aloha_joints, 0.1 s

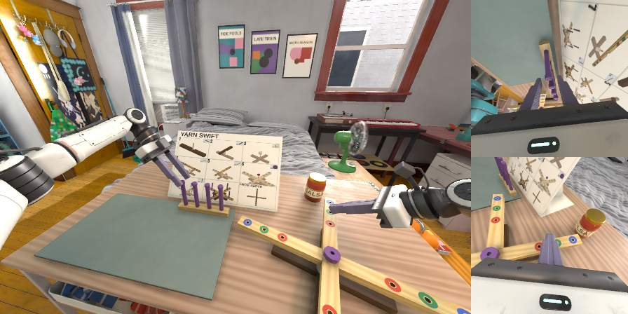R joints 101 41 -111 80 138 -38 130, 623 -93 114, 32 69 -65, 91 -42 0, 0. L joints 92 64 -80 59 120 -97 -81, 517 416 149, 9 -57 -82, 99 16 0, 41. Torso joints 347. Base. Camera 154 38 475, 82 37 -43, 41 -91 0
[1.602, 1.124, -1.392, 1.025, 2.094, -1.690, -1.418, 0.32, 1.769, 0.718, -1.942, 1.402, 2.403, -0.662, 2.263, 0.00, 0.347, 0.000, 0.000, 0.000]

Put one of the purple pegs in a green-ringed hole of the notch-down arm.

[1.522, 1.139, -1.388, 1.048, 2.100, -1.624, -1.453, 0.32, 1.769, 0.719, -1.943, 1.402, 2.403, -0.662, 2.263, 0.00, 0.347, 0.000, 0.000, 0.000]
